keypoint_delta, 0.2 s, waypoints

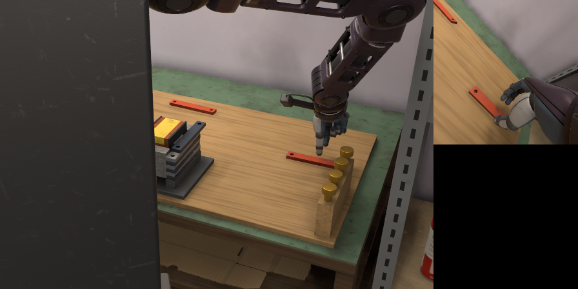R 223 641 1082, -1 100 -4, 30 4 95, 28, tips 13 19 105, 20 60 105, 5 60 105, -8 34 56, -17 33 50. Base. Camera 700, 1 51 86, 100 -1 0

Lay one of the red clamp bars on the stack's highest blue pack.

R508501497497501503507498509t500500500i500500500m500500500r500500500l500500500 B500500500
